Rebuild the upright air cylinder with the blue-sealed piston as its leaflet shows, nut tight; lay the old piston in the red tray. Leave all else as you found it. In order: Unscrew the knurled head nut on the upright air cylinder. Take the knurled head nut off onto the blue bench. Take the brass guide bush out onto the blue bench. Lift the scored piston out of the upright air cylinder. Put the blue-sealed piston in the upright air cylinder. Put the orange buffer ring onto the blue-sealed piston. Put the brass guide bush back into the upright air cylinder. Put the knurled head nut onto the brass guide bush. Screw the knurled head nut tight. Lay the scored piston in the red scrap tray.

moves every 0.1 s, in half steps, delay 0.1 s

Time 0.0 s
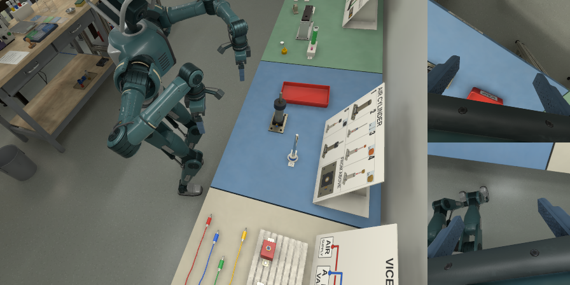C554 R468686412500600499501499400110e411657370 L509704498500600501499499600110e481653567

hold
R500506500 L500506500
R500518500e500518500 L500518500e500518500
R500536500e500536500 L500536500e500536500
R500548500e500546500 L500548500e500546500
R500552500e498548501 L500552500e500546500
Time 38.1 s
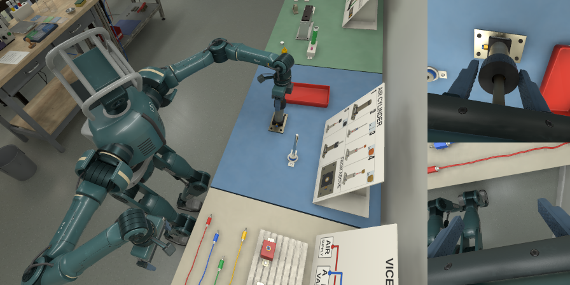C554 R436703300500600499473499404110e369674277 L548717452500600500543500590058e487669495

L500500500500500500460
L500500500500500500460
L500498500500500500460
L500498500500500500490
L499498498500500500490
L499498498500500500490
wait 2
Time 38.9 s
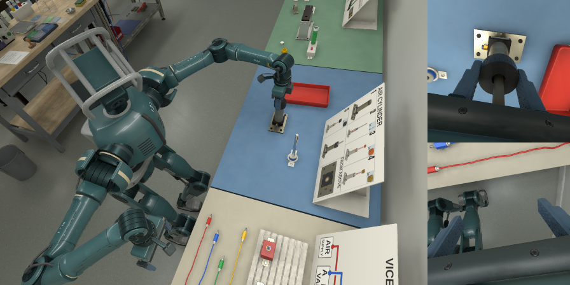C554 R436703300500600499473499404110e369674277 L548717452500600500543500590050e487669495

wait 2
L500498500500458500500
L500498500498414501500
L500498500498396501500
L500496500500396500500e496490501
L500496500498396501500
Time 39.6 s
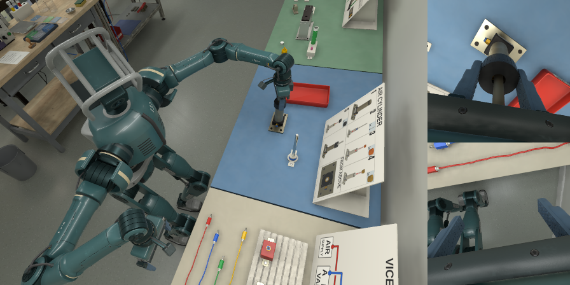C554 R436703300500600499473499404110e369674276 L548717452500600501486500599050e487669495

L500496500498396501500
L500496500498396501500
L500494500500396500500
L498494501500396500500
L498494501500396500500
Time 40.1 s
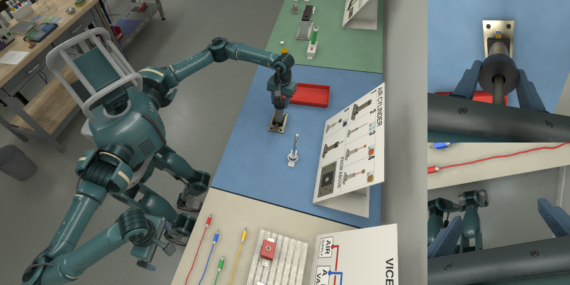C554 R436703300500600499473499404110e369674276 L548717452500600500411500546050e487668495

L498494501500396500500
L498492501500396500500e496488501
L498492501500394500500
L498492501500394500500
L498492501500396500500
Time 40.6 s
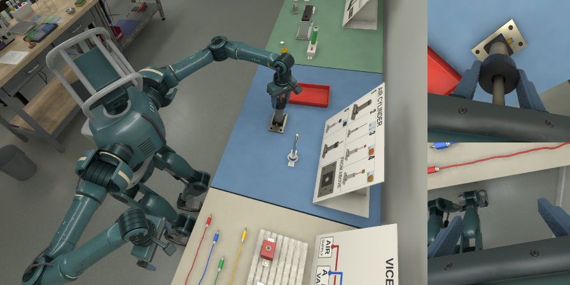C554 R436703300500600499473499404110e369674277 L548717452500600500412500453050e486667495

L498490501498396501500
L496490501498396501500
L496490501501402502500
L498500501501438502500
L500502500
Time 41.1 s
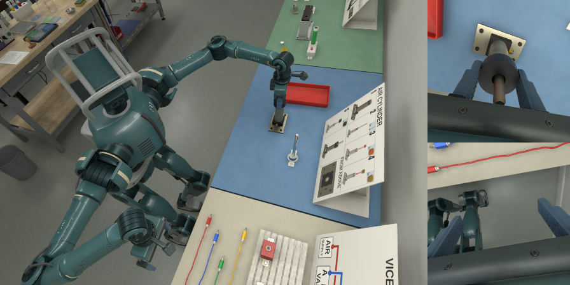C554 R436703300500600499473499404110e369674276 L548715452500600500482500402050e486666495

hold
hold
L500484500
L500466500
L499444498
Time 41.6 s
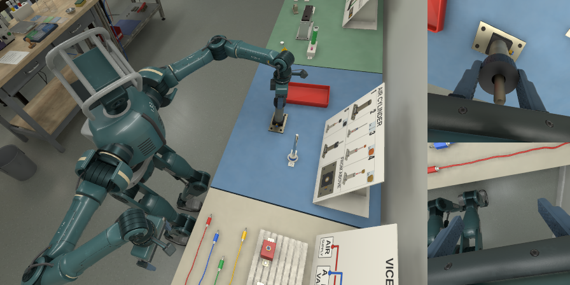C554 R436703300500600499473499404110e369674276 L548713452500600500486500401050e486665495

L499432498e497464486
L500426500
L497430499
L480442492
L459452485
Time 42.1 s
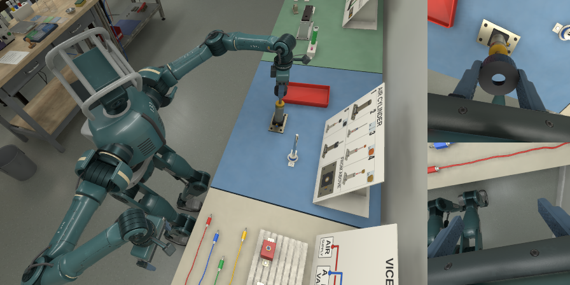C554 R436703300500600499473499404110e369674276 L547696451500600500486500401050e485658491

L431472478
L413492469
L408518467
L413538469
L427564475
